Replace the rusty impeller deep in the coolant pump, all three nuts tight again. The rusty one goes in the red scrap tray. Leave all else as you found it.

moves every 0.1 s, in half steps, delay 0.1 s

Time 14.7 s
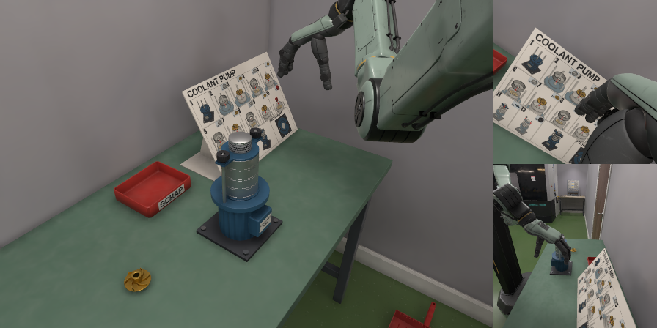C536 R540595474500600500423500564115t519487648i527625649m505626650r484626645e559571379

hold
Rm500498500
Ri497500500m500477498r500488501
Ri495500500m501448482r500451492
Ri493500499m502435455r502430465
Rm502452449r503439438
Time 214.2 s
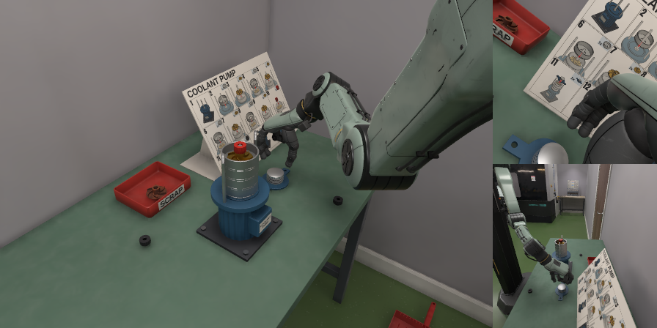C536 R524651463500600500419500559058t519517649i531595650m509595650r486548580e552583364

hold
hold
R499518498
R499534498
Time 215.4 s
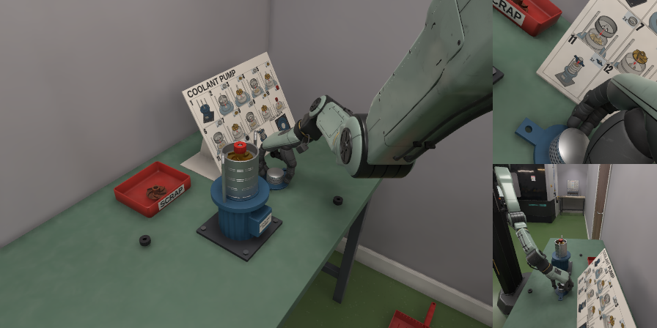C536 R524665463500600500419500558058t519517649i531595650m509595650r486548580e552581368

R500502500t500505500i500497500m500496500
Rt500507500i500495500m500494500
Ri500495500
Rt500504500i500495500m500494500
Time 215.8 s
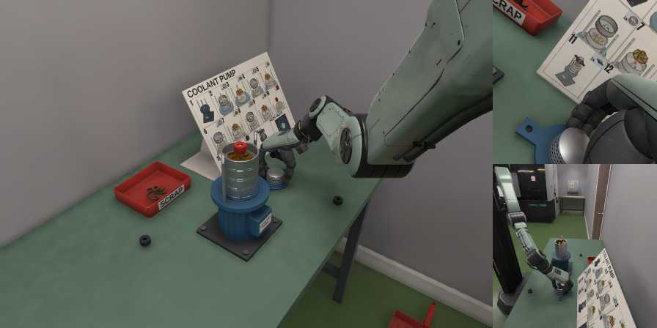C536 R524666463500600500419500558048t519523649i531591650m509590650r486548580e552581368

Rt500499500i500495500m500494500
Ri500495500m500499500
Ri500499500m500498499
Rt501511498i500497499m499495498r500500498
Rt501521496i499493498m499490497r500500496
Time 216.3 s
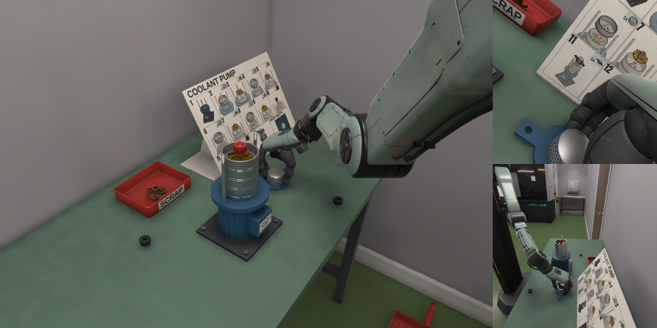C536 R524666463500600500419500558046t519521649i531587650m509588650r486548580e552581368

Rt502527494i499489497m499487496
R501494502i499489498r500500496
R501488502t502526494i499489498m500487496r500500497
R500476500r500500497
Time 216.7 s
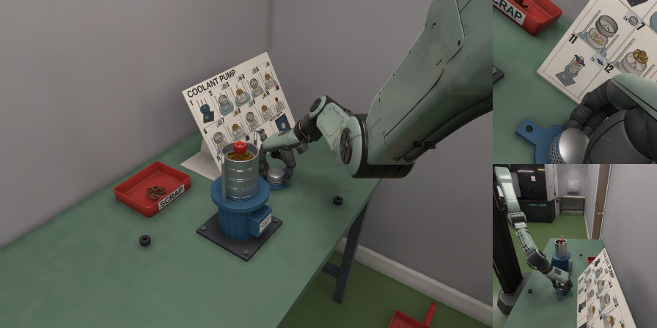C536 R524665463500600500419500558042t520525648i531586650m508586650r486548575e552581368

R499464498r500501497
R500444500r500501497
R500428500
R500412500r500501497
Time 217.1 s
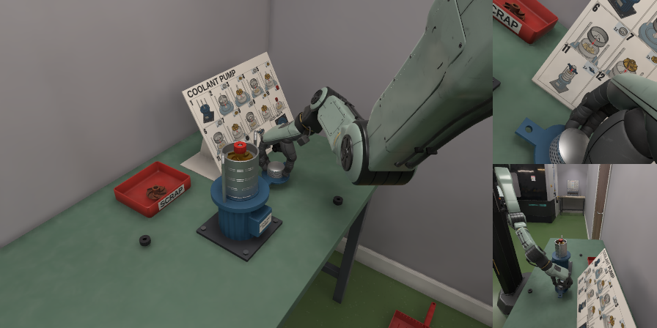C536 R524656463500600501419500559042t520525648i531586650m508587650r486549571e552583364

R500402500
R500394500
R498392497r500502498
R494390492
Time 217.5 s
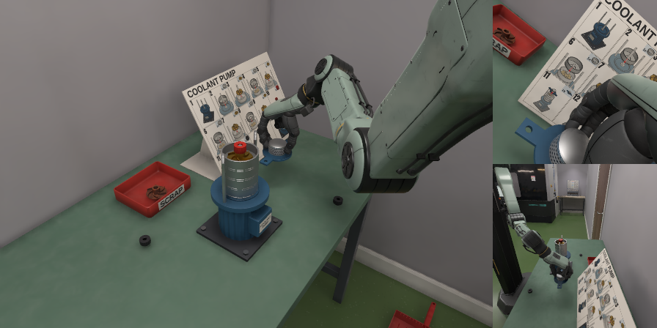C536 R524634463500600501419500559042t520525648i531586650m508587650r486550569e552584363

R490392485
R484398470
R477406457
R469418441
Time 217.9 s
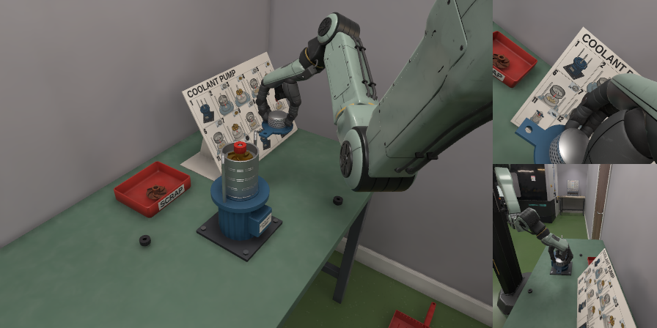C536 R521612458500600501419500559042t520525648i531586650m508587650r486552567e551584362

R460434427
R453454415
R449472410
R450486407
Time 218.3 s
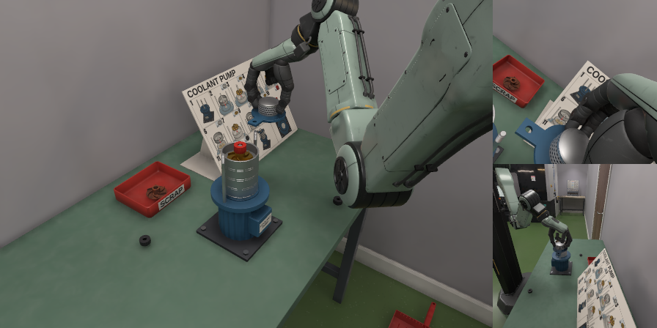C536 R514600444500600501419500559042t520525648i531586650m508587650r486552567e548587356

R450494407
R456498418
R463500430
R471500447
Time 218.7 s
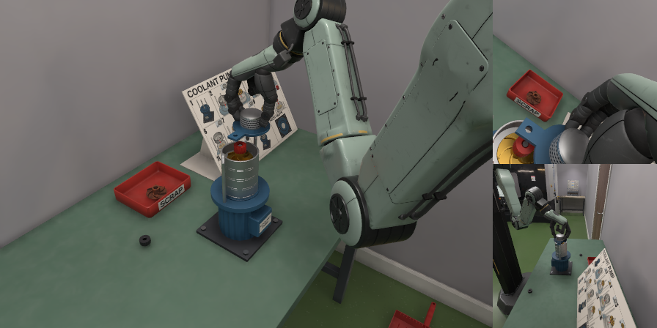C536 R502598422501600501419500559042t520525648i531586650m508587650r486552567e545594340

R479498461
R490498480
hold
hold
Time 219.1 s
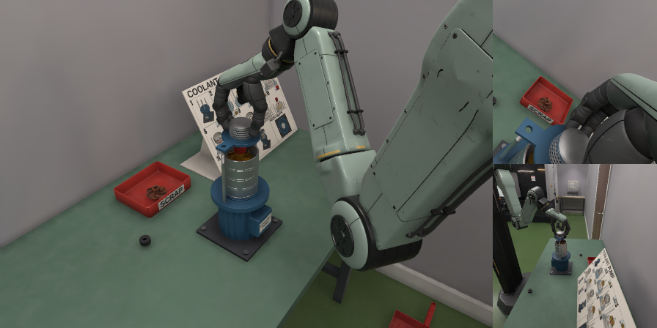C536 R499598415500600501419500559042t520525648i531586650m508587650r486552567e545595337

R500498500498500501500
hold
R499500498
R499508498
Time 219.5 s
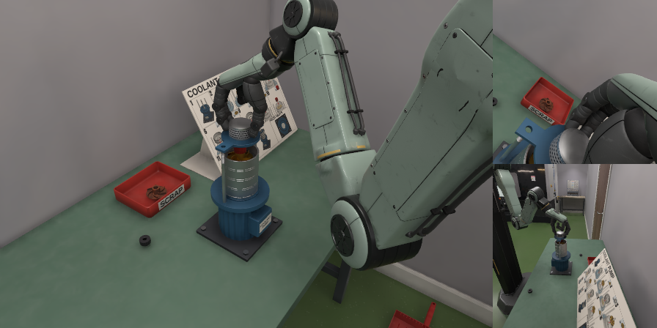C536 R498598415500600500419500559042t520525648i531586650m508587650r486552567e545595337

R497518500
R498524501
R500526500
R500528500
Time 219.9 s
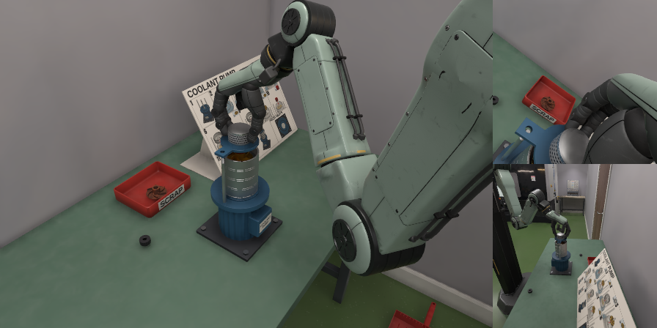C536 R498602415500600500419500559042t520525648i531586650m508587650r486552567e545595335

R502524499
R500512500
hold
hold
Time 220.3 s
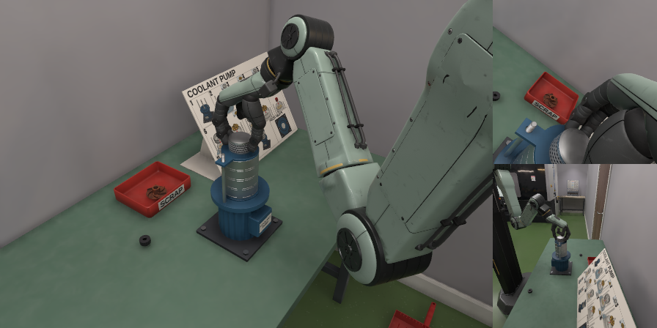C536 R498607415500600500419500559042t520525648i531586650m508586650r486552567e546596332

Rt500513498i499494499m500493499
Rt500499500i500499500m500499500
Ri500501500m500501500
Ri500501500
Rt500500499i500501500m500501500
R502498499t500499500i500501500m500501500
R500488500t500496500i500506500m500505500r500500501
R500476500t500494501i500509500m500508500r500498505
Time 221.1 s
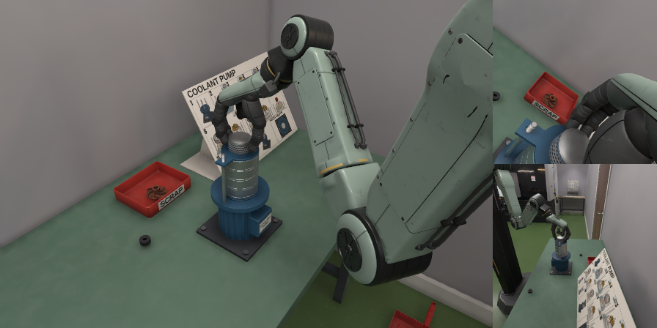C536 R498607415500600500419500559047t520522648i531588650m508589650r486552567e546596332

R500464500i500507500r500497508
R500458500t500498500i500503500m500503500r500497508
R500460500r500499506
R500466500m500499500r500500505
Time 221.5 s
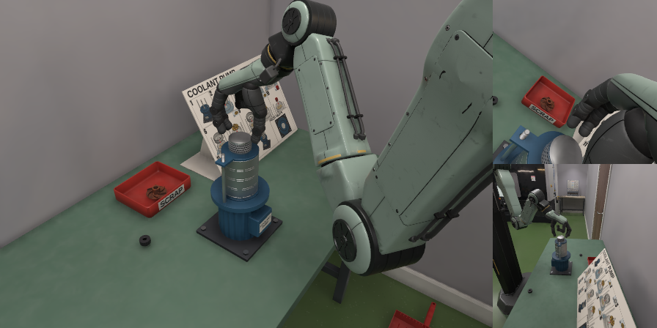C536 R498599415500600500419500559060t519517649i531596650m508596650r486548576e545594337

R500482500
R500494500
hold
hold
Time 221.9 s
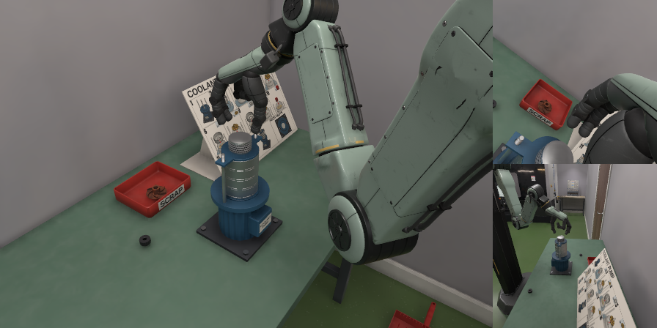C536 R498595415500600500419500559059t519518649i531596650m508595650r486549579e544594339

hold
Rt500496501i498504501m499494498
Rt500487502i495514502m498475485
Rt500477500i493523500m499460462
Rt500475498i493524497m500467451
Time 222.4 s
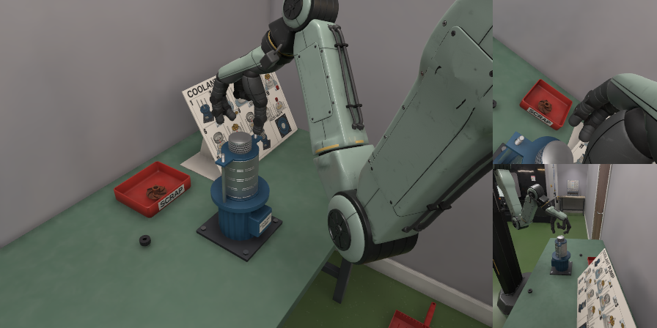C536 R498595415500600500419500559065t519505650i527610652m506569634r486549580e544594339

Rt500482497i493515496m502482461
Ri495507498m501498479
Rm501499490
Rm500500494
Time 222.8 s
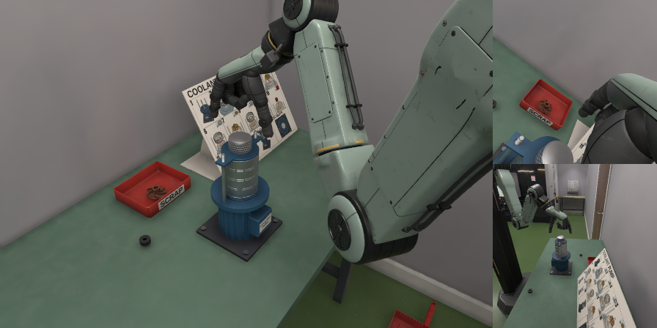C536 R498595415500600500419500559083t519487647i520626648m508553593r486549580e544594339

Rt500504501i500494502
R488500497t500509502i500491502
R472500494t500512501i500489501
R454500490t500513500i500489500
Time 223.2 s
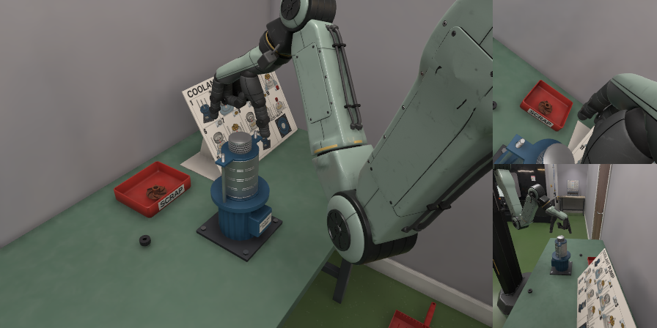C536 R495595414500600500419500559070t519495649i520616650m508553590r486549580e543594339

R438500486t500511500i500490500
R422502482t500510500i500490500
R410506479t500510500i500489500
R406514478t500510500i500489500
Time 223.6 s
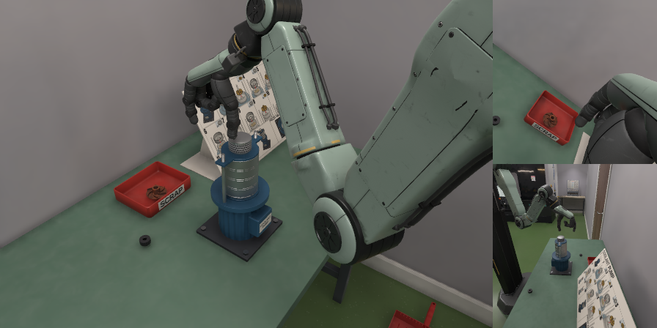C536 R479596411500600500419501559050t519509649i520603650m508553590r486549580e537593339

R404522479t500511500i500489500
R407532479t500510500i500490500
R413544480t500509500i500489500
R421560481t500509500i500490500
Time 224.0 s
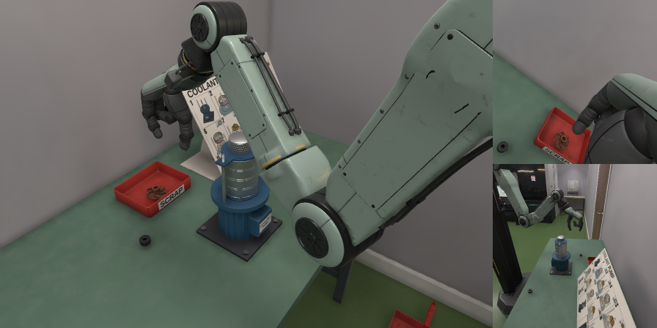C536 R460601407501600500419501559033t519520649i520591650m508553590r486549580e532592338

R429572485t500509500i500494500
R443582486t500499500
R456592489t501507499i501490498m500500498r500500498
R468598492t500501500i500498500m500500501r500499500
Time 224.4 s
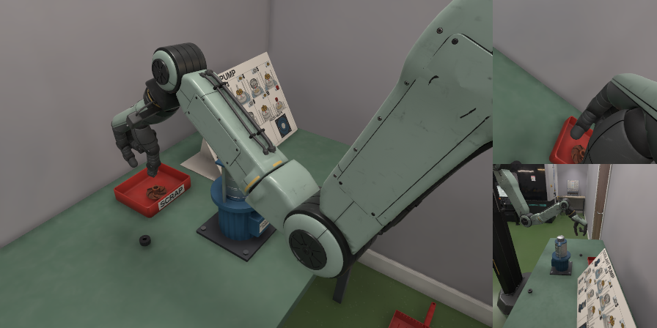C536 R446618403501600499419501559023t519526649i520584650m508552589r486549580e529593334

R478600495t500503499i500497499m500500501
R488600497t499500500i499504500r500500501
R494598499t500501500i500502500
R500588500
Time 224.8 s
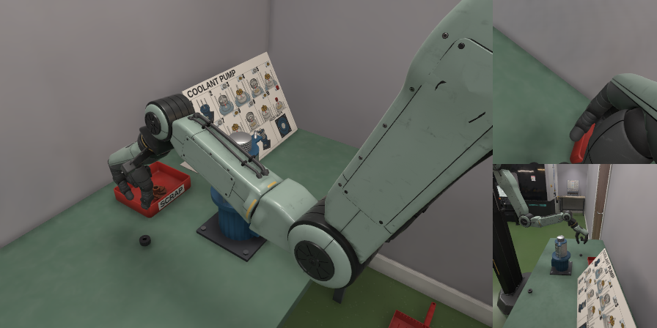C536 R441640402501600499419501558018t519530648i520581649m508552590r486548579e530594331

R503574500
R503556500
R501540502
R501522502
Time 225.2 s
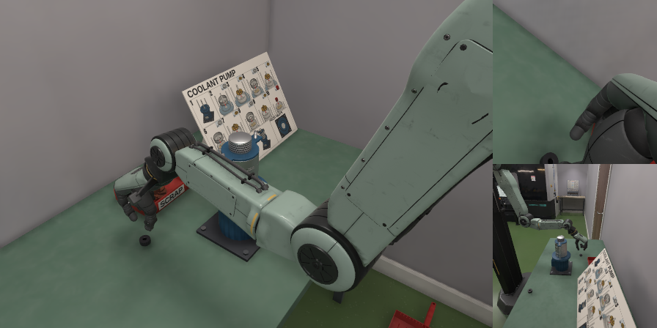C536 R441656402500600500419500558018t520530648i520582650m508553590r486548580e531594330

R501508502
hold
hold
R502512499
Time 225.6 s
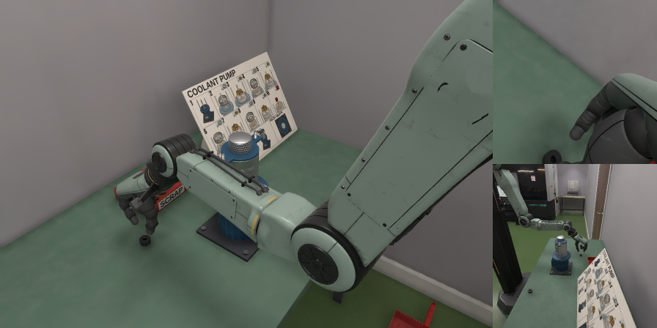C536 R441657402500600500419500559018t520530648i520582650m508553590r486548580e531594330

R500528497
R500538497
R500542500
R500538500
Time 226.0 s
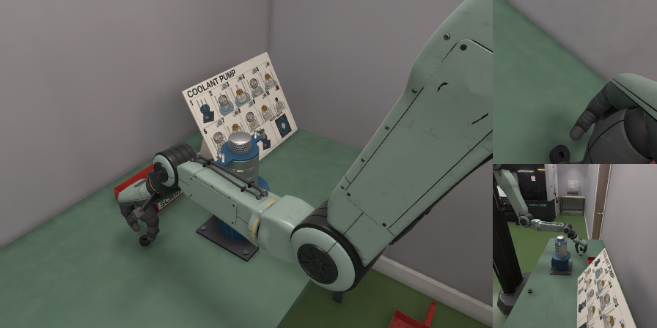C536 R441665402500600500419500559018t520530648i520582650m508553590r486548580e530594331

R500528500
R502516499
hold
hold
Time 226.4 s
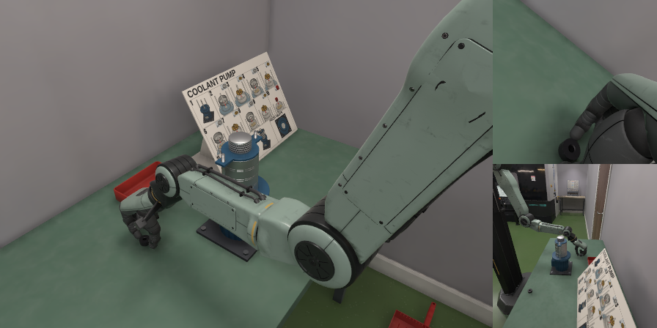C536 R441669402500600500419500559018t520530648i520582650m508553590r486548580e530594331

hold
R498500501t500501500
R498502501t500504500i500496500
hold
Rt500504500
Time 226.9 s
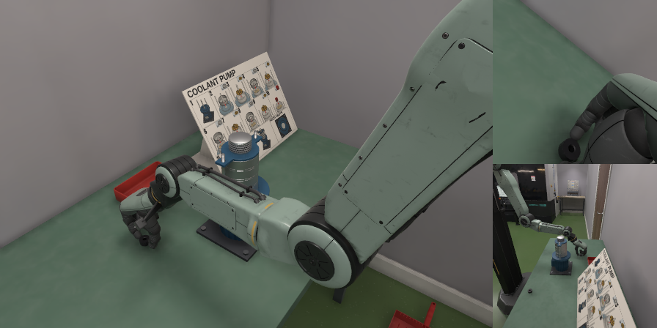C536 R441669402500600500419500559016t520532648i520582650m508553590r486548580e530594331

Rt500503500i500496500
Rt500503500i500496500
R500496500t500502500i500498500
R500488500t500509498i501492498m500500497r500500498
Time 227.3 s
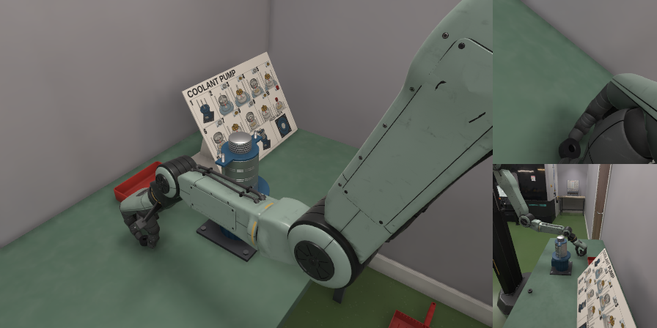C536 R441669402500600500419500559011t520535649i520578650m508552590r486548580e530594331

R500478500t501516495i502485495m500499496r500500496
R500468500500498500500t502518494i503483494
R500450500500492500500t502519494i503482494m500500496r500500496
R503434500500488500500m500500496r500500497
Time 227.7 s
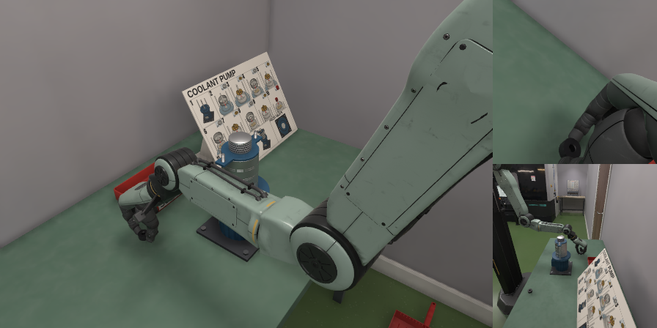C536 R441661402500600500417500556008t519537648i521577649m508552586r486549575e531594330

R506416501500486500500t502518495m500500496r500500497
R508404501499484498500m500500496r500501497
R516398500499484498500
R522396503499484498500m500500496r500501497
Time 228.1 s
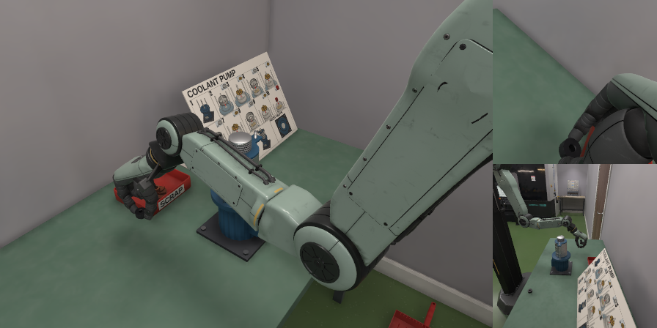C536 R442643402500600501412499548009t519536648i521576649m508552581r486549572e532594331

R531398501499484498500
R540402502499484498500m500501497r500501497
R551408503499484498500
R561414503499484498500
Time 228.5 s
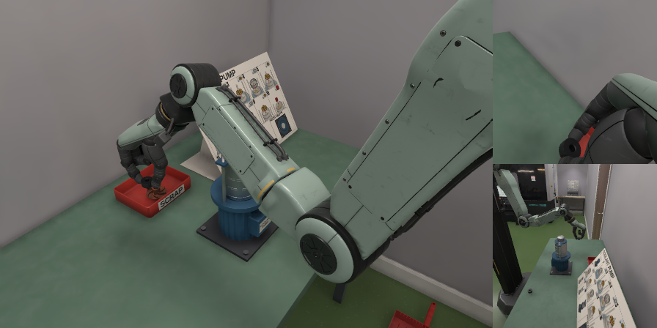C536 R450621402499600501407499537009t519537648i521576649m508553577r486550569e533594333

R574424503497484500500m500501499r500501499
R585436504496484498500
R592450504498484497500
R595462504499484498500
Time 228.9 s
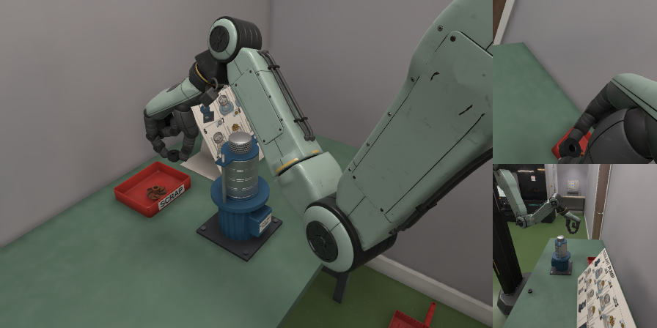C536 R467605403499600501403499526010t519536648i521576649m508554576r486551567e536593337

R588478505499484498500
R577488503498484497500
R560494501498484497500
R542498502499486498500
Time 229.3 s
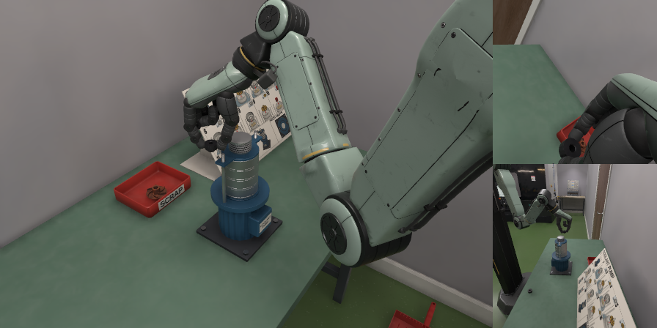C536 R487601403499600501401499513009t519537648i521576649m508554576r486551567e542594339

R524500501499490498500
hold
hold
hold
